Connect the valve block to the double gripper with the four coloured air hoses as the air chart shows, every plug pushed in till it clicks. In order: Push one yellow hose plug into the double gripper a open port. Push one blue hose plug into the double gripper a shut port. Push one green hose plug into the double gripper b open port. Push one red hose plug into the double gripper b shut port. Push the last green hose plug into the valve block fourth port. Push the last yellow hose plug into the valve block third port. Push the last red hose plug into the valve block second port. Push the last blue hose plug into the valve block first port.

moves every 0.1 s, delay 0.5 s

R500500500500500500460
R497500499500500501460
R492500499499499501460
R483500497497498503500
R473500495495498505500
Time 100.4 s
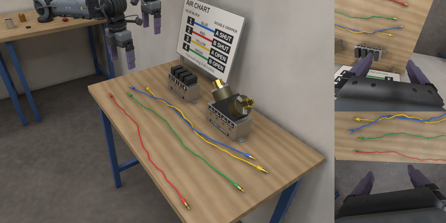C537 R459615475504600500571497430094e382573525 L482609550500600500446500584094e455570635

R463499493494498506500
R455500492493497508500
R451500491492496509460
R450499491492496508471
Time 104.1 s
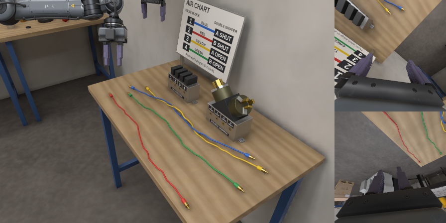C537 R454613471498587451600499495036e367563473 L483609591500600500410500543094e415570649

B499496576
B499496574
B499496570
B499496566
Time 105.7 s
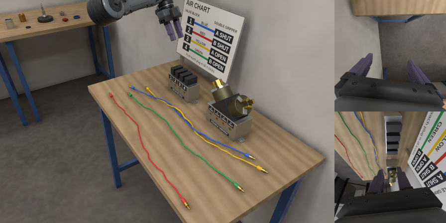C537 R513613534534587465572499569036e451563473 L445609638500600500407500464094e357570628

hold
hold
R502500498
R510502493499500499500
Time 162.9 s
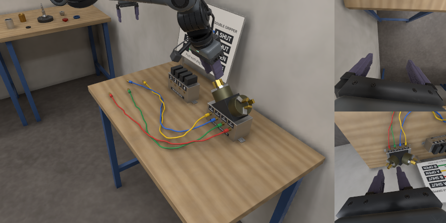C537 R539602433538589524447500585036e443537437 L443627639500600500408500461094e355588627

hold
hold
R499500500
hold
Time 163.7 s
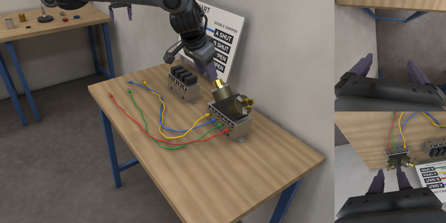C537 R534602431537589525445500583036e438537433 L433627635500600500409500459094e345588620

R498511506498497501500
R497517510498495502500
R497521514497493502500
R495527518496492502500e501510504
R492532522496491502500
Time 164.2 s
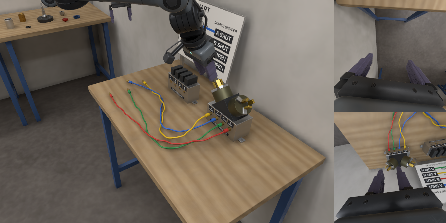C537 R533602431537590525445500583036e437537433 L433627634500600500409500459094e345588620

R490536528496489502500
R488539532495487502500
R484541536496485503500
R480543540496484503500
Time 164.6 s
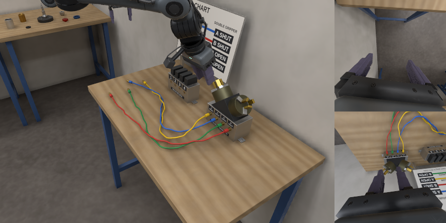C537 R532609436533591524439502579036e438538433 L433627634500600500409500459094e345588620

R477543544496483502500
R473543548498483502500
R470541551498482502500
R466538553498481502500e502513508
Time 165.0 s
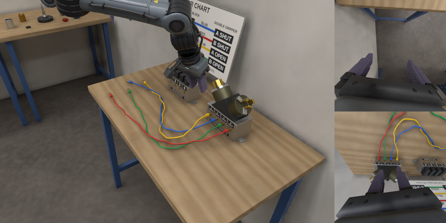C537 R528625447526594522426505567036e438543435 L433627634500600500409500459094e345588620

R462535554500481502500e502511507
R459532553501481501500e502512507
R456528553501482501500e501512507
R454523552501482501500e502511508
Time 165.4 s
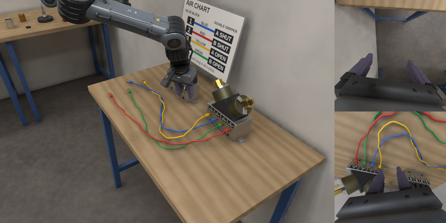C537 R517645467517596523411504546036e439549438 L433627635500600500409500459094e345588620

R454518549502483501500e502510508
R454515545503484501500e502509507
R456511540503486501500e502508507
R458507535502487501500e502507506
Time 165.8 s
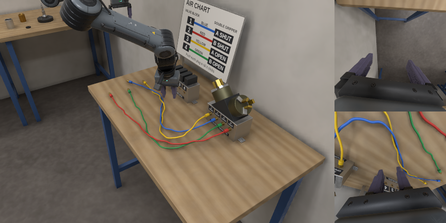C537 R500661490507597525402502518036e440555442 L433627634500600500409500459094e345588620

R461505531502488501500e502507505
R465503526503490501500e501506505
R469501521503491501500e501504504
R475500516502493501500e501503503
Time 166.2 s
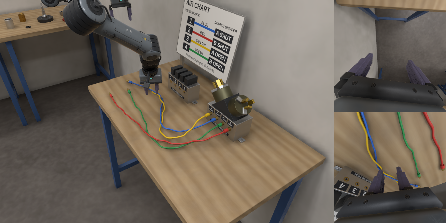C537 R479670512498596528400501491036e441560445 L433627635500600500409500459094e345588620

R482500512501495500500e501503502
R488500508501497500500e501502502
R494500504
R498499501500499500500
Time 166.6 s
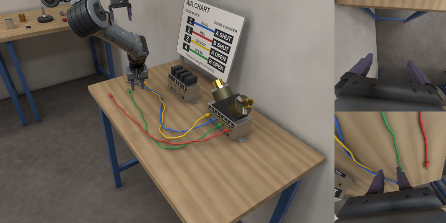C537 R462672526491595531404500473036e441563448 L433627635500600500409500459094e345588620

hold
R501500500
hold
R500501500
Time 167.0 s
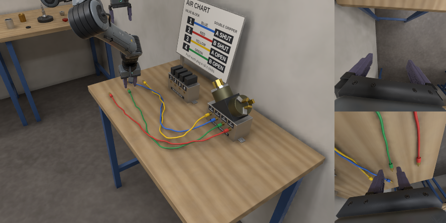C537 R453673532488594532406500465036e442564449 L433627635500600500409500459094e345588620

R499504501
R498509504
R498515507
R497520507
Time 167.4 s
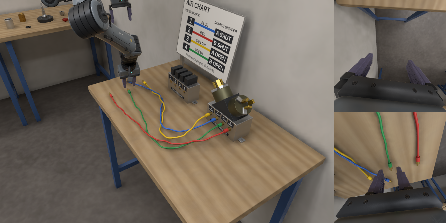C537 R452672532488594532407500464036e442564449 L433627635500600500409500459094e345588620

R497522508500499500500
R498519507
R498513505
R499507502
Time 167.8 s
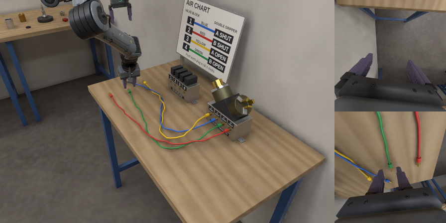C537 R452674533488594532407500464036e441566451 L433627634500600500409500459094e345588620

hold
hold
R500500500500500500464
hold
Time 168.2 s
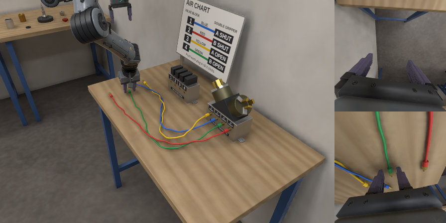C537 R451683536488594532407500464036e439572456 L433627635500600500409500459094e345588620

hold
hold
hold
hold
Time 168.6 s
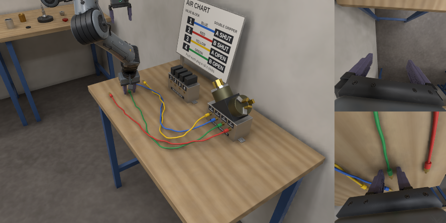C537 R451685537488594532407500464036e439573457 L433627635500600500409500459094e345588620

hold
hold
R501495499
R503489498500501500500
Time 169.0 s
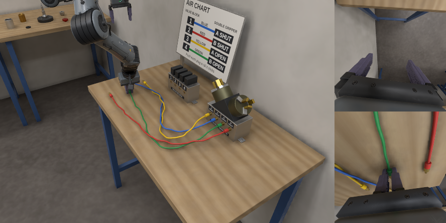C537 R450685537488594532407500464013e439573457 L433627635500600500409500459094e345588620

R506480497500504500500
R509474496500508500500
R511474494500512501500
R514476493500516501500
R518479492500518500500
R521483491500518500500
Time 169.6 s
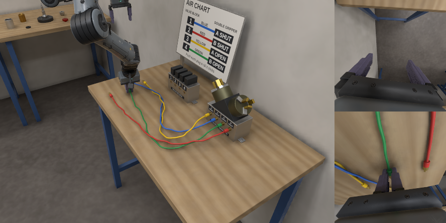C537 R451683536488594532407500464013e439572456 L433627635500600500409500459094e345588620

R524489489500517500500
R526493488500517499500
R526496487500518500500
R526499486500518500500
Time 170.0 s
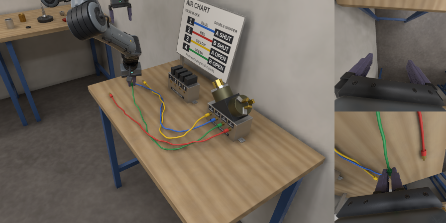C537 R456672534493594533402499482013e440565450 L433627635500600500409500459094e345588620

R527500486500518500500
R526500486500517500500
R527500486500517499500
R527501487499518499500
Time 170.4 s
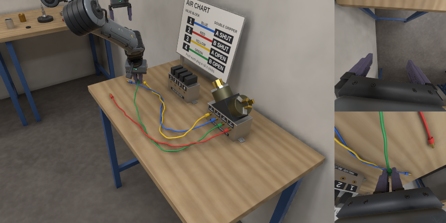C537 R467666530503594534400500509013e440560445 L433627634500600500409500459094e345588620

R526502487499518500500
R526503486500518500500
R526504485500518500500
R525506486500517500500
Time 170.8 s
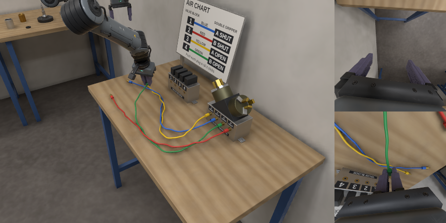C537 R478666523512594532407499536013e439558444 L433627635500600500409500459094e345588620

R524509487500517499500
R523513487500517500500
R523515488500514500500
R523514491499510500500
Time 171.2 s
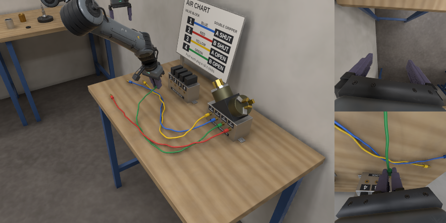C537 R490666518520594527420500560013e438560445 L433627635500600500409500459094e345588620

R518509496499505500500
R512504501
R506501502
hold
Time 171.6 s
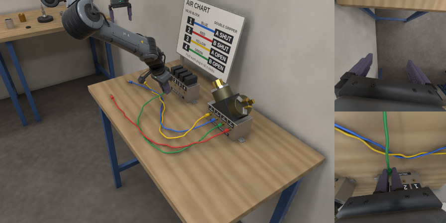C537 R501671512527594521439499579013e437565449 L433627634500600500409500459094e345588620

hold
hold
hold
hold
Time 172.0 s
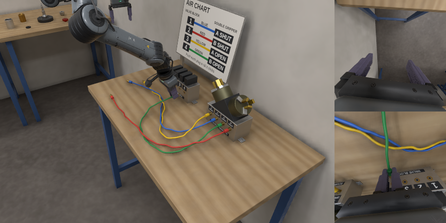C537 R509675510529594518447500585013e440569454 L433627635500600500409500459094e345588620

hold
R501500500
R503500501
R505499503
R506499505
R507499505500501501500
R507499504
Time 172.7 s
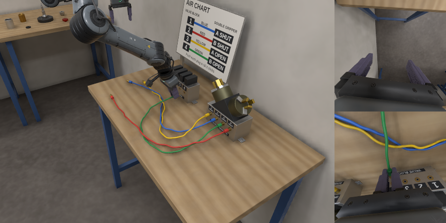C537 R510675510529594518447500585013e440570454 L433627635500600500409500459094e345588620

R506499504
R505500503
R504500503
R505499503
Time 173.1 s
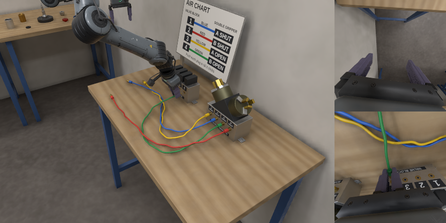C537 R512675511529594518447500585013e441570455 L433627634500600500409500459094e345588620

R506499503
R508499505500500499500
R510499506501500498500
R512499507
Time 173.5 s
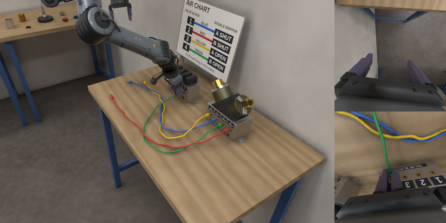C537 R515675513528594518447500585013e443572457 L433627635500600500409500459094e345588620

R513498508501500498500
R515498509502500497500
R515498509
R512497507
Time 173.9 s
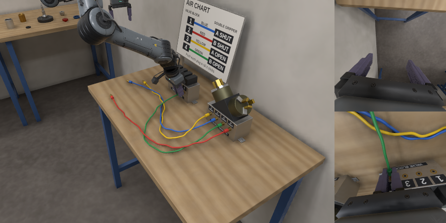C537 R516674514528594517447500585013e444573459 L433627634500600500409500459094e345588620

hold
R512497507
R508498504501501498500
R503499502501501499500
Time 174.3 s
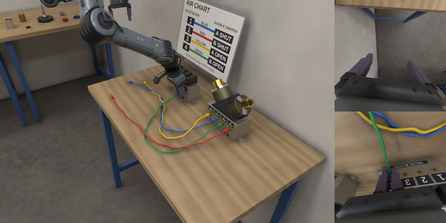C537 R518675515528594518447500585013e445573460 L433627634500600500409500459094e345588620

R500499500501500500500
R497499498500500500500
R497500498
hold
hold
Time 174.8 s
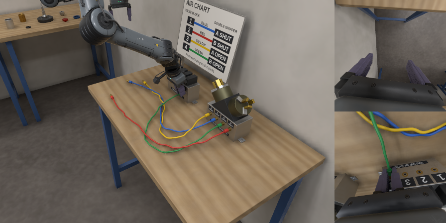C537 R518675515528594517447500585013e445573460 L433627634500600500409500459094e345588620

R496500498500500500517
hold
hold
hold
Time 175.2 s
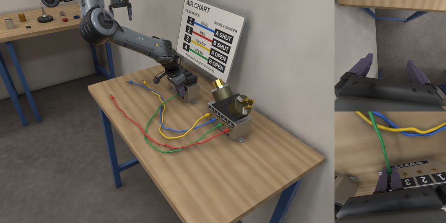C537 R518675515528594518447500585013e445573459 L433627635500600500409500459094e345588620

R499499499
hold
hold
hold
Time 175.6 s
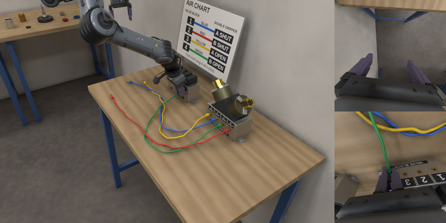C537 R518675515529594518447500585013e444573459 L434627635500600500409500459094e345588620

R497496498
R492491497
R484485496500498500500
R477481499500496500500
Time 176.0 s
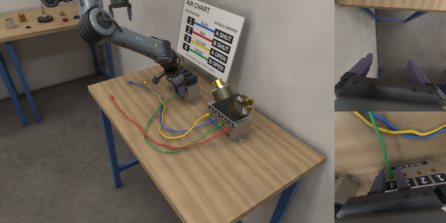C537 R517674514528594518447500585030e444573459 L433627635500600500409500459094e345588620

R476483505500491500500
R478488511500485500506
R481493514500482500500
R483495516500482500500
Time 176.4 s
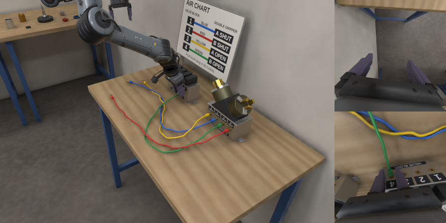C537 R515672514528594518447500585030e443571457 L433627635500600500409500459094e345588620

R484497518501482500500
R485498518501482501500
R486499518500482500500
R486500519500482500500
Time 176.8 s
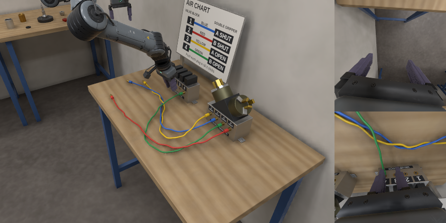C537 R505665515526594521436500577030e440565450 L433627634500600500409500459094e345588620

R485500519500482500500
R485500519500482500500
R485500519500483500500
R486500519500483500500
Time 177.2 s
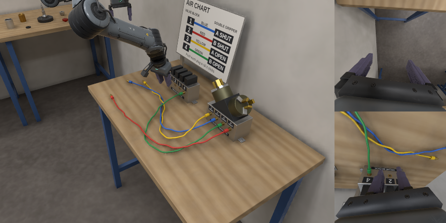C537 R497664523518594528417499556036e443564449 L433627634500600500409500459094e345588620

R485501518500482501500
R485502518501482501500
R486504518501482500500
R486505517500482500500
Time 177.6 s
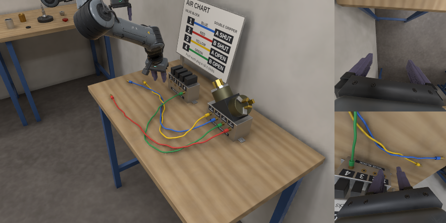C537 R491664531510594532405500530036e446565451 L433627634500600500409500459094e345588620

R486505518500482500500
R486507517500483500500
R486509516500483500500
R487510515500483500500
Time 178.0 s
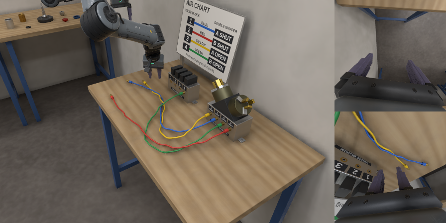C537 R484664539501594534400500504036e449568455 L433627635500600500409500459094e345588620

R490510513500484500500
R492509510500487500500
R494507507500491501500
R496505504500495501500
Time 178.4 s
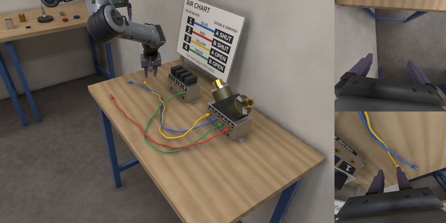C537 R478667547492594533403500476036e452572461 L433627635500600500409500459094e345588620

R499502502500498500500
R500500500
hold
hold
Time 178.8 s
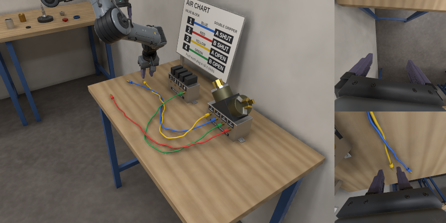C537 R473671553484594530411500454036e455576468 L433627635500600500409500459094e345588620

hold
hold
hold
R499503501500500500496
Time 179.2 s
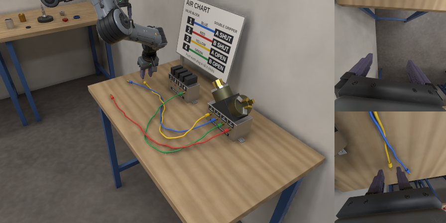C537 R472672554482594530414500449036e456577470 L433627635500600500409500459094e345588620

R499507503
R498514506
R498519507500500499500
R497521508
R497520507
R497515505
R498509503
R500504501
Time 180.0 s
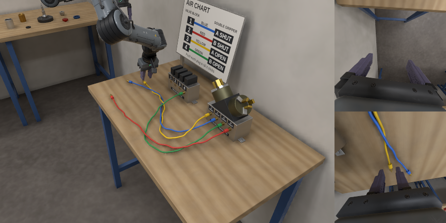C537 R471676555482594530414500449032e456579472 L433627634500600500409500459094e345588620

hold
R500500500500500500468
hold
hold
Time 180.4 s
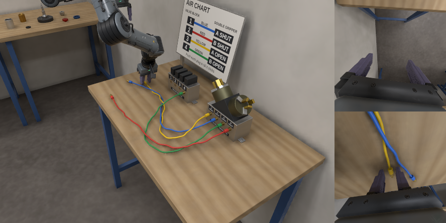C537 R470684558483594530414500449032e454582477 L433627635500600500409500459094e345588620

hold
hold
hold
hold
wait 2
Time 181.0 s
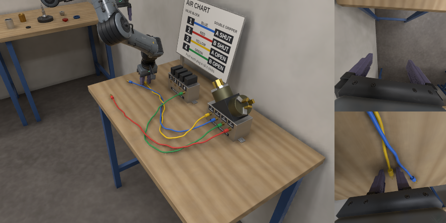C537 R470685558483594530414500449032e454582478 L433627635500600500409500459094e345588620

hold
R501495499
R501489498
R503481496500504500500
R505476494500508500500
R505476492499513500500
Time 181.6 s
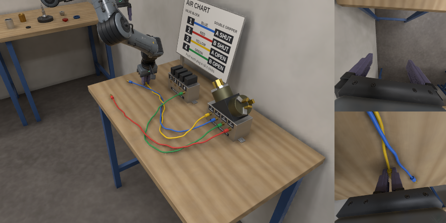C537 R470685558483594530414500449013e454582478 L433627634500600500409500459094e345588620

R506479492500517500500
R507482490500518500500
R509485488500517500500
R510488485500517500500
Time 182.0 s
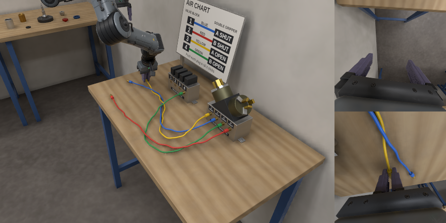C537 R471679557485594530412501453013e454581475 L433627635500600500409500459094e345588620

R511490483500518500500
R511493482500518500500
R512496481500518500500
R513498481500518500500
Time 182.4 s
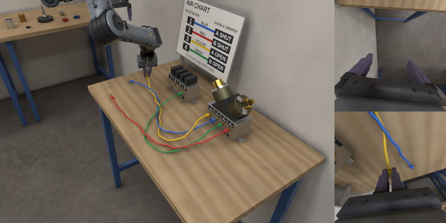C537 R474670553492594533403500477013e451577466 L433627634500600500409500459094e345588620

R513499480500518500500
R512500480500518500500
R512501480500518500500
R512501480500517500500
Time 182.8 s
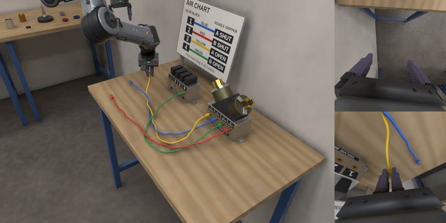C537 R479666545501594534400500504013e447572459 L433627634500600500409500459094e345588620

R513502480500517500500
R513503481500518500500
R514503482500518499500
R514505483499518499500
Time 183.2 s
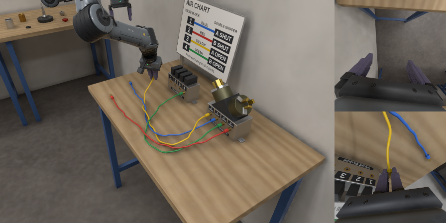C537 R484666537510594532405500532013e443569454 L433627635500600500409500459094e345588620

R515507483499518500500
R516509485500518500500
R517510487500517500500
R518513490500514500500
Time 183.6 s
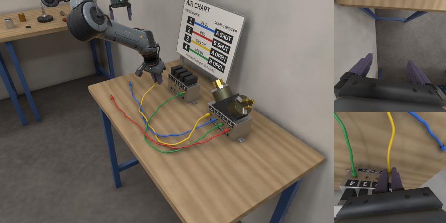C537 R490667528519594529417499556013e439567451 L433627635500600500409500459094e345588620

R521513492500511500500
R518509497
R513503502
R506501502
